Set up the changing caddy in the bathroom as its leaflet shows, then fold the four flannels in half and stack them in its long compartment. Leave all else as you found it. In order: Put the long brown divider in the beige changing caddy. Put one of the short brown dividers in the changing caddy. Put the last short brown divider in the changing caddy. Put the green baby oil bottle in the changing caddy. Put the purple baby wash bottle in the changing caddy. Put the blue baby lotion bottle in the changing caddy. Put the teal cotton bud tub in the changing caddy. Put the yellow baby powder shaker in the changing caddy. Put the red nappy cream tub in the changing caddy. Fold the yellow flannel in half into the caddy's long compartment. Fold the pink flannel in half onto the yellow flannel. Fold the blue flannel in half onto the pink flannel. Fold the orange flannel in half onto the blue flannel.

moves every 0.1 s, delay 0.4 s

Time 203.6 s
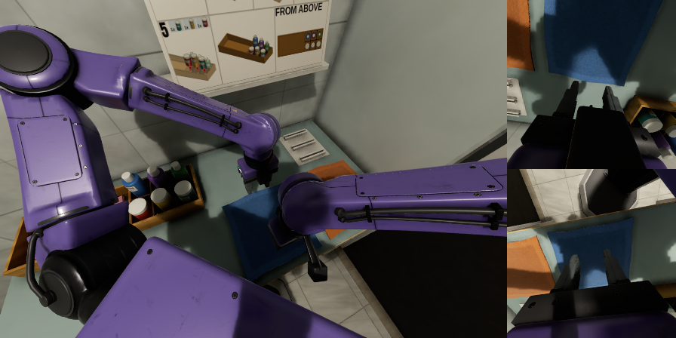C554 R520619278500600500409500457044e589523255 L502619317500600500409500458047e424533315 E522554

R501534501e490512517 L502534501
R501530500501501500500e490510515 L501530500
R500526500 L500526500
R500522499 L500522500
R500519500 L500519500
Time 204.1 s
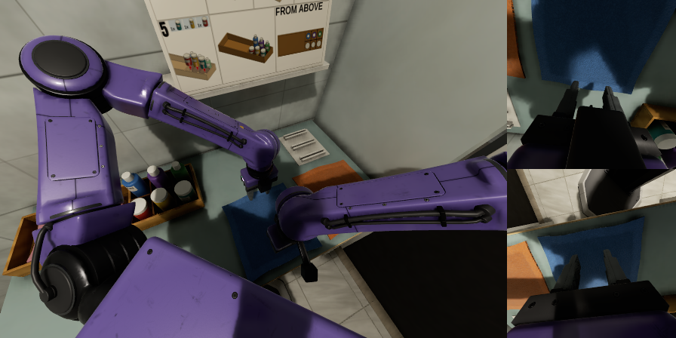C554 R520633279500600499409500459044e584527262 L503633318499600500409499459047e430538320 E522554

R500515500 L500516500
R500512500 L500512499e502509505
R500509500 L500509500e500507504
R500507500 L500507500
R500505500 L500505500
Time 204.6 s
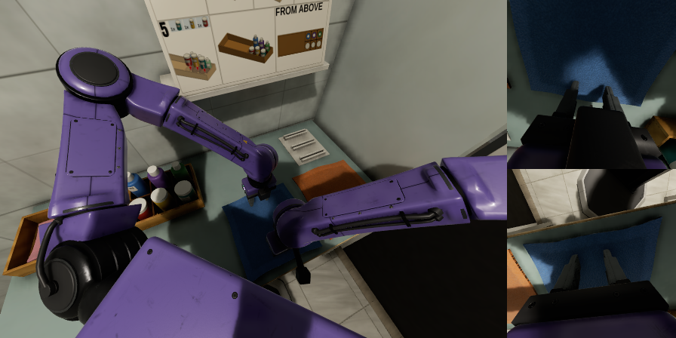C554 R520644279500600500409500460044e580531268 L503644318499600500409499459047e434542323 E522554

R500503500 L500503499
L500502499500500500497
hold
hold
hold
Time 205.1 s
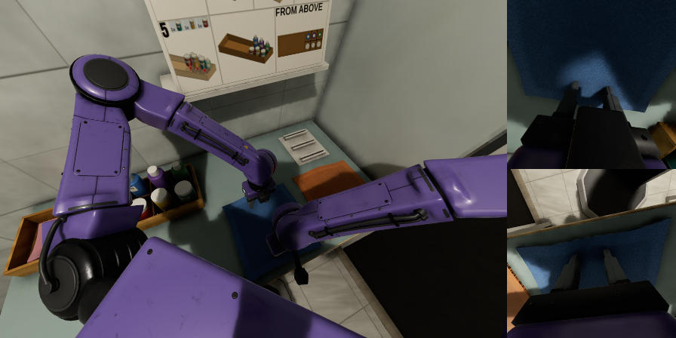C554 R520647279500600500409500460044e578533269 L503647318500600500409500459047e434544324 E522554

hold
R500501500500500500494 L500501500500501500494
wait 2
L500501500500500500497
R500501500500500500492 L500501500500500500491
hold
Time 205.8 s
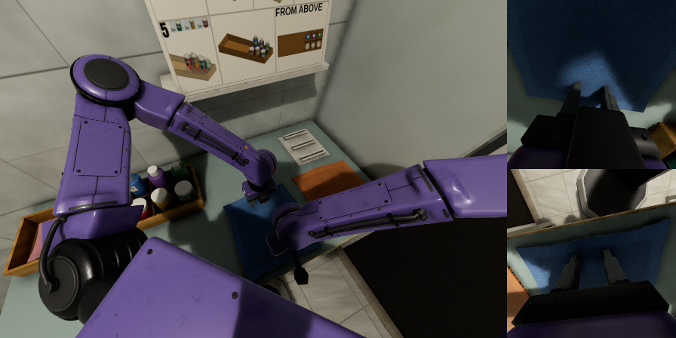C554 R520647279500600500409500460039e578533269 L503647318500600500409500460039e434544324 E522554

hold
hold
R500501500500500500492 L500501500500500500492
hold
R500501500500500500497
hold
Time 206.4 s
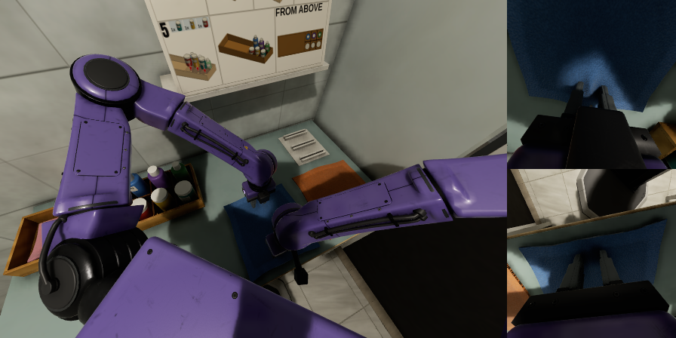C554 R520647279500600500409500460032e578533269 L503647318500600500409500460031e434544324 E522554

R500501500500500500494 L500501500500500500492
hold
R501501500500500500497
hold
R500501500500500500495 L500501500499500500493
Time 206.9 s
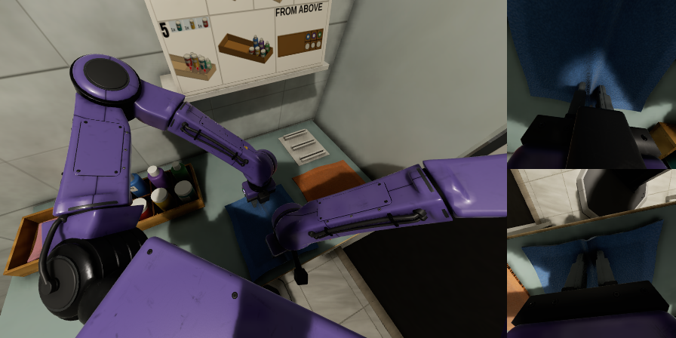C554 R520647279500600500408500460016e578533269 L503647318500600500409500460016e434544324 E522554

hold
R500501500499500500497 L500501500500500500500
hold
R501501500500500500503
hold
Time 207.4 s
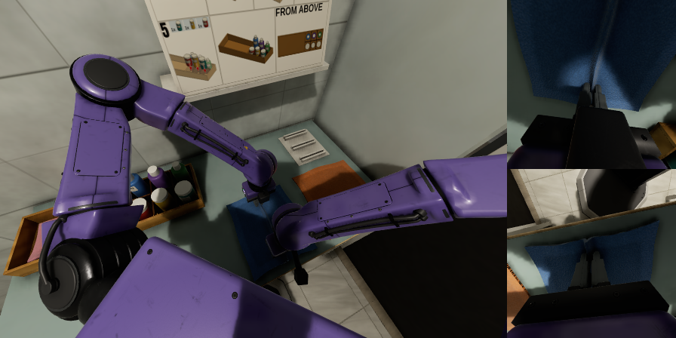C554 R520647279500600501408500460009e578533269 L503647318500600500409500459008e434545324 E522554

hold
hold
R500501500500500500495 L500501500500500500495
hold
hold
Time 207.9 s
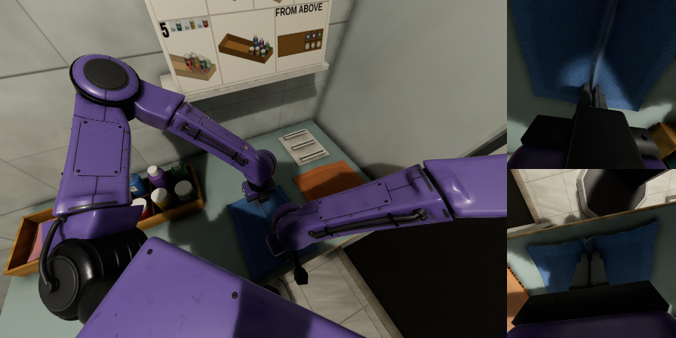C554 R520647279500600500408500460007e578533269 L503647318500600500409500459008e434544324 E522554

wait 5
R500498500 L500498500
R500494500e507501498 L500494500
R500488501e509498495 L499488501
R500484501e509495493 L499484501
R500481501500499500500e508491490 L499481501
R501479500500498500500 L499479500500499500500
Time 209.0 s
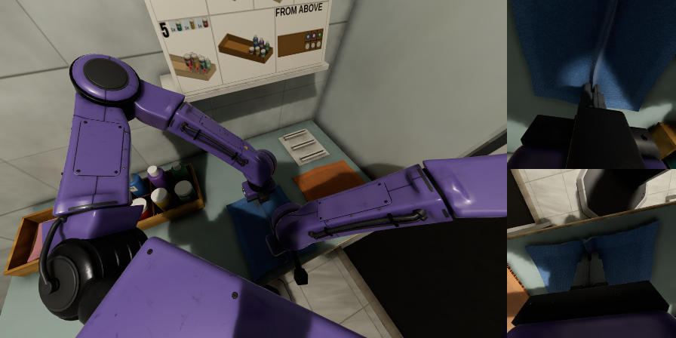C554 R520647279500600500408500460005e579532269 L503647318500600500409500459005e434544324 E522554

R503476500500497500500 L499476499500497500500
R504474500499496500500 L499474497500495500500
R505472501499495500500 L498472496500494500500
R506471501499494500500e518495485 L498470496500494500500
R507469501500493500500e519495483 L498469496499493501500
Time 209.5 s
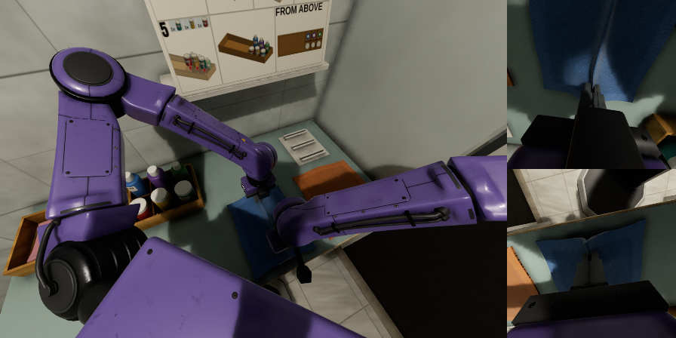C554 R520638279500600501409500458005e583529264 L502638318500600500409500459005e430539321 E522554

R507468501500492500500e519496482 L498468495499492501500
R507466501500491500500e517495481 L498466494500492500500
R508465501500491500500e516496481 L497465494500492500500
R508465501500491499500e514496482 L497465494500492500500
R507466501500492499500 L497466495500491501500
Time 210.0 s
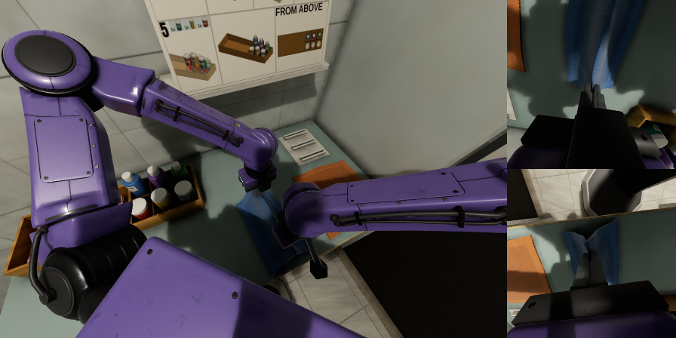C554 R523625280500600500413500450004e592526256 L502625316500600500414500450004e426532315 E522554

R506472501500493500500 L498471496500492501500
R505479500500495500500 L498478497500494500500e494494492
R503488500 L499488498e496499497
hold
R500500501499499500500
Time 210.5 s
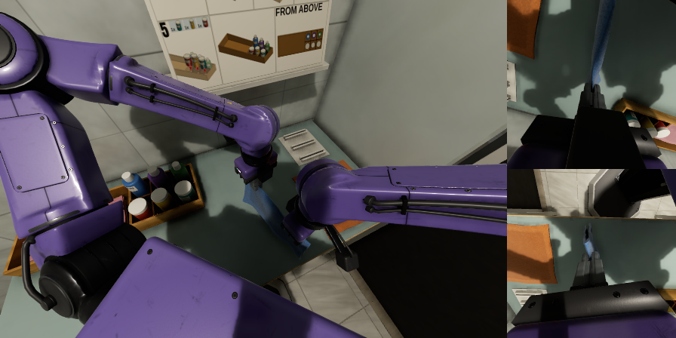C554 R526608280500600500421500439004e598524247 L500608314500600500421500439004e421525308 E522554

hold
hold
R500500499
hold
hold
